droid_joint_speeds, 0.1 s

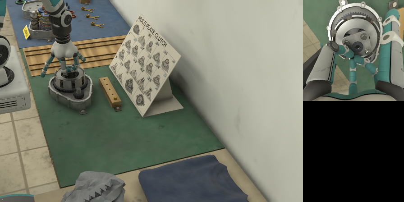R joints -38 17 136 2 23 111, 353 234 923, 5 5 -100, 26 -96 -3, 5, tips 0 -13 133, 100 -32 140, 6 6 131, -7 8 132, -93 -30 144. Torso joints 724. Base. Camera 62 -1268 1859, 34 74 -58, 92 -38 6

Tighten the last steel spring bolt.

[-0.06, -0.02, 0.03, -0.01, -0.01, 0.07, 1.00, 0.000, -0.084, 0.077, 0.000, 0.000, 0.000, 0.037, 0.044, 0.066, -0.048, 0.062, 0.070, -0.021, -0.004, -0.007, 0.000, 0.000, 0.000, 0.00]
